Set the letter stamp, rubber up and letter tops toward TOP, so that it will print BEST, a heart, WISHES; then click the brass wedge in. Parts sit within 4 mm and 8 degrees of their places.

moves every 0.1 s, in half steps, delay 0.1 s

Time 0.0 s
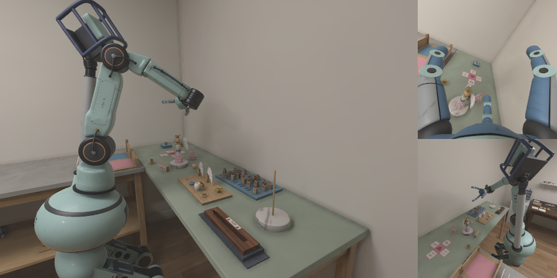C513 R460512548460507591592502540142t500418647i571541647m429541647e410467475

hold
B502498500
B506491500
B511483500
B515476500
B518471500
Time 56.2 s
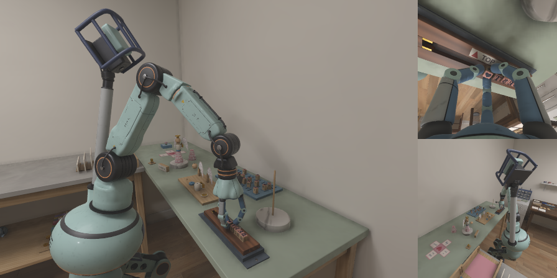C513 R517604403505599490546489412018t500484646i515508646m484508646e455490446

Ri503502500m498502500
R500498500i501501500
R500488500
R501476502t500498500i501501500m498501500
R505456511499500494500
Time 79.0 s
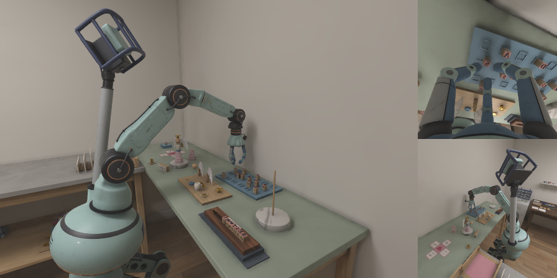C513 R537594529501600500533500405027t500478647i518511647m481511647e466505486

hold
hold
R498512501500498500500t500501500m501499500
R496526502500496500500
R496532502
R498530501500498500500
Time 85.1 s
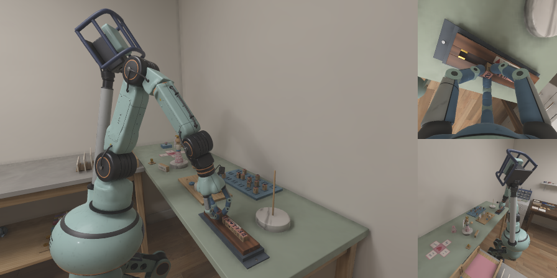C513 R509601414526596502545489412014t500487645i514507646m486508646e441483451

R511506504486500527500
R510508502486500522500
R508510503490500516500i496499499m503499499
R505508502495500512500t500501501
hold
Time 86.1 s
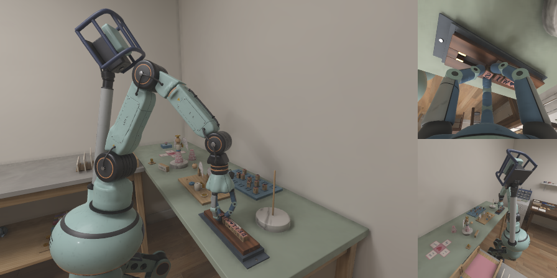C513 R511604414503599490548490413015t500487646i515507646m485508646e449487451

Rt500499500i501501500m499501500
Rt500496501i503502500m497502500
Rm497502500
hold
Rt500497500m500501500
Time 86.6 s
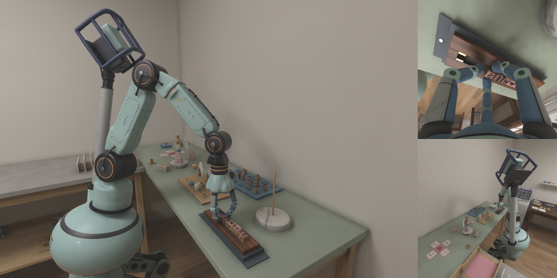C513 R511604414503599490548490413021t500483646i517508647m483509646e449487451

Rt500497500i500501500
R500498500
R500490500i500501500
R501478502499500498500t500498500i501502500m498501500
R504458507499500494500
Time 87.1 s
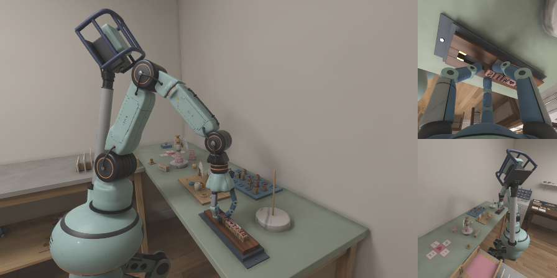C513 R511602414503599490548490413024t500480646i517510647m483510646e449486451

R506446517499500485500
R520448546498496474500i501500500
R535462576498492463500
R543478593501486457500
R546492598504480458500
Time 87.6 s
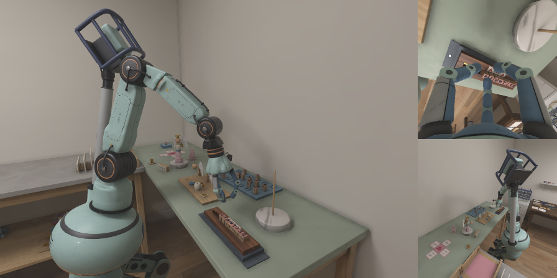C513 R517591427526596489548478415027t500479646i519511647m481511646e436481458

R548500599503476465500
R551502600503474474500
R551500600502472486500
R551500600500472496500
R554500602500474504500
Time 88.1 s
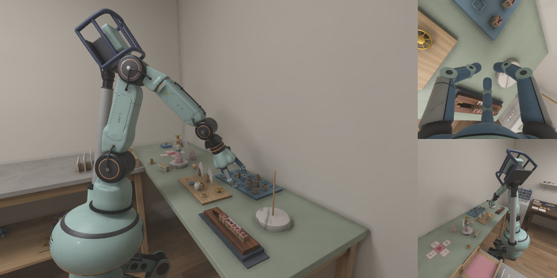C513 R531590454548587500560467427027t500479646i519511647m481511646e432480461

R554500602498474514500
R555502598496474529500
R551506591492474542500
R545512574490478547500
R533518555489482546500
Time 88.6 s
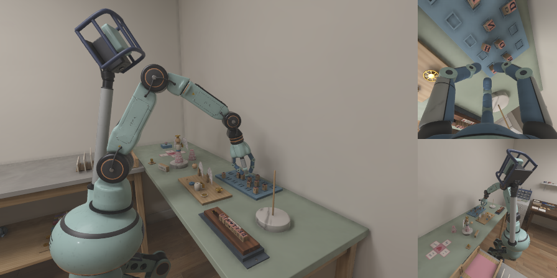C513 R544591480524597504581482445027t500479646i519511647m481511646e450488465

R520518532492486537500
R509514514496492524500
R502508504499496512500
R500502500
hold
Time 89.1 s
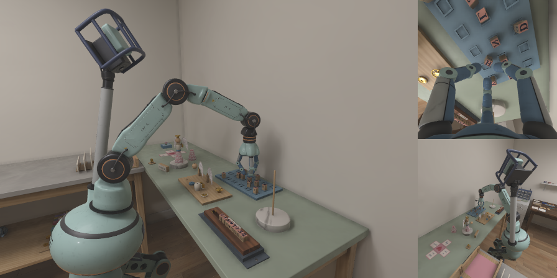C513 R547594486500600500588500453027t500479646i519511647m481511646e468501470

hold
R500512500t500501500i497498499m503498499
R501526502500496500500t500504499i494497498m506497498
R503532501t500501500i498499499m502499499
R503530501i501501501m499501501
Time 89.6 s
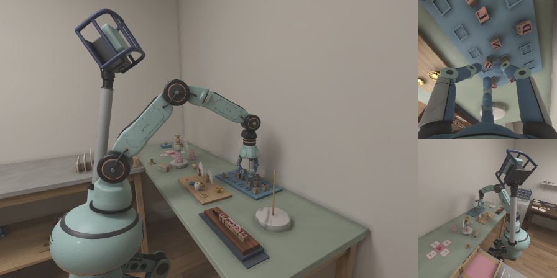C513 R547597486500600500589500454023t500480646i517509646m483510646e469502470

R500528500t500498501
R500526500499498498500m498501501
R500520500
R500516500500500500500
R500508500
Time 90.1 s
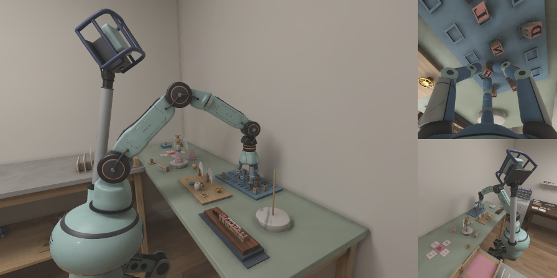C513 R548605486500600500590500455025t500479647i517510647m482510647e471504471

R499504498
Rt500505500i495497500m504497500
R500500500
Rt500505500
Ri498499499
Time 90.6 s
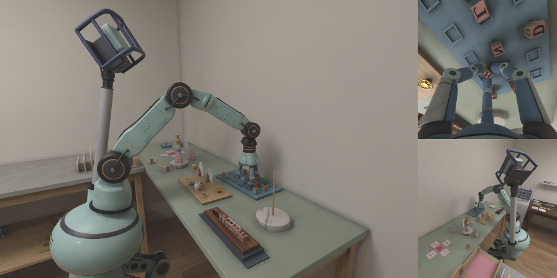C513 R548605486500600500589500455018t500483647i515508647m484508647e471504471

Rt500503498i495497497m505498497
Rt500503498i494497497m506497497
Rt500504498i493497497m507497497
hold
Rt500503499
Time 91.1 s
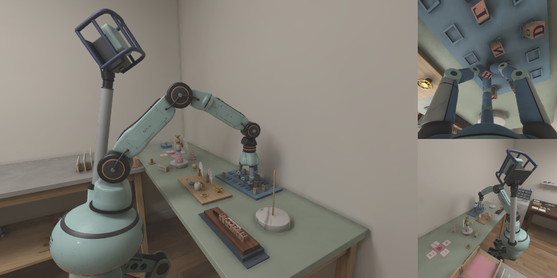C513 R548606486500600500589500455015t500486646i514507646m485507646e471504471

hold
hold
R500488500
R500474500501500497500
R498454496503500492500
R493440490505500482500
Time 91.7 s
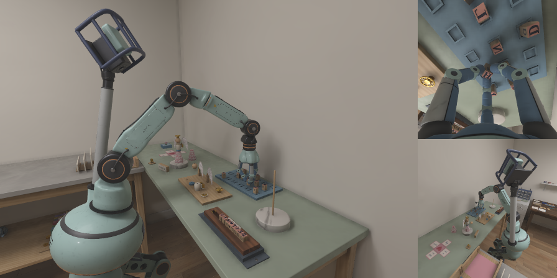C513 R548602486502600500589499455015t500486646i514507646m485507646e470503471

R471444459507504470500
R449458427508508458500
R436476405508514452500
R431490400507518454500
R434500401504524467500
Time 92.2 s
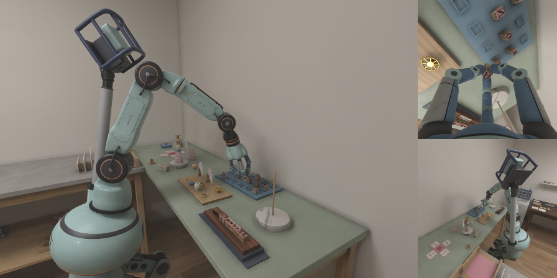C513 R538590469536593505581472448015t500486646i514507646m485507646e446486463

R434502396501530479500
R435502398501530493500
R437502399503530501500
R439502398503530505500
R439504398502530508500
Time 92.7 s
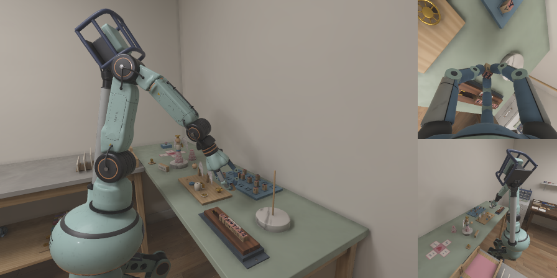C513 R521590442548588497560465428015t500486646i514507646m485507646e427479461

R441508402506530513500
R445516411511528514500
R462528436515524513500
R478538460516520510500
R491534482512514507500
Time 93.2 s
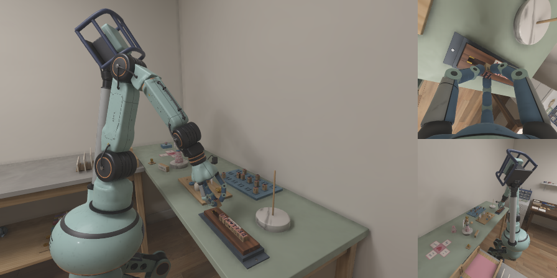C513 R507594420538592495543477413015t500486646i514507646m485507646e427479460

R497524495509508505500
hold
Ri492498497
R500500500
hold
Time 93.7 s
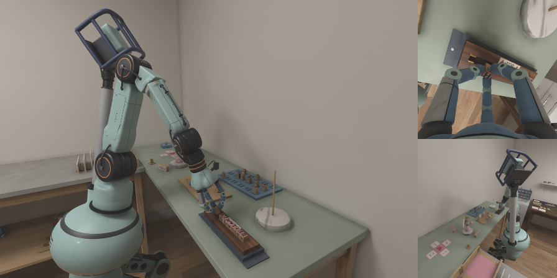C513 R506598418536593498539483409014t500486646i513507646m485507646e433480457

hold
R505504502492498497500
R511508504487496495500
R506510504490496498500
R500512500496498500500
